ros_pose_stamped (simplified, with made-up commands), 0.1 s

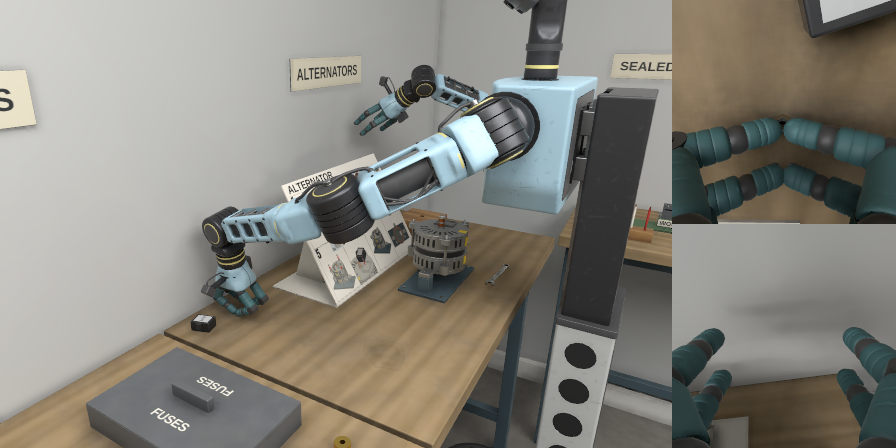R 586 -300 330, 78 -9 -61, -11 -99 0, 87, tips 19 -52 131, 19 52 131, -19 52 131, -19 -52 131. L 554 343 -3, 1 -17 -99, 100 1 1, 1, tips 19 8 108, 19 -9 108, -19 -7 108, -19 7 108. Base. Camera -151 1065 565, 50 -79 -34, -85 -53 0
right_pose: {position: {x: 0.5857, y: -0.3004, z: 0.3303}, orientation: {x: 0.897, y: -0.051, z: 0.439, w: 0.025}}
right_gripper: {position: 0.0870}
right_thumb: {thumb_x: 0.0187, thumb_y: -0.0516, thumb_z: 0.1309}
right_index: {index_x: 0.0186, index_y: 0.0516, index_z: 0.1314}
right_middle: {middle_x: -0.0186, middle_y: 0.0518, middle_z: 0.1314}
right_ring: {ring_x: -0.0186, ring_y: -0.0517, ring_z: 0.1313}
left_pose: {position: {x: 0.5539, y: 0.3425, z: -0.0026}, orientation: {x: 0.703, y: 0.706, z: -0.057, w: 0.062}}
left_gripper: {position: 0.0007}
left_thumb: {thumb_x: 0.0187, thumb_y: 0.0075, thumb_z: 0.1083}
left_index: {index_x: 0.0186, index_y: -0.0094, index_z: 0.1081}
left_middle: {middle_x: -0.0186, middle_y: -0.0068, middle_z: 0.1083}
left_ring: {ring_x: -0.0186, ring_y: 0.0069, ring_z: 0.1083}
base: {forward: 0.0000, left: 0.0000, turn_left: 0.000}

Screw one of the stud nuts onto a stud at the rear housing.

right_gripper: {position: 0.0866}
right_thumb: {thumb_x: 0.0187, thumb_y: -0.0518, thumb_z: 0.1309}
right_index: {index_x: 0.0186, index_y: 0.0521, index_z: 0.1314}
right_middle: {middle_x: -0.0186, middle_y: 0.0517, middle_z: 0.1314}
right_ring: {ring_x: -0.0186, ring_y: -0.0525, ring_z: 0.1311}
left_pose: {position: {x: 0.5542, y: 0.3428, z: -0.0013}, orientation: {x: 0.703, y: 0.706, z: -0.057, w: 0.063}}
left_gripper: {position: 0.0000}
left_thumb: {thumb_x: 0.0187, thumb_y: 0.0046, thumb_z: 0.1068}
left_index: {index_x: 0.0186, index_y: -0.0052, index_z: 0.1064}
left_middle: {middle_x: -0.0186, middle_y: -0.0039, middle_z: 0.1059}
left_ring: {ring_x: -0.0186, ring_y: 0.0040, ring_z: 0.1059}
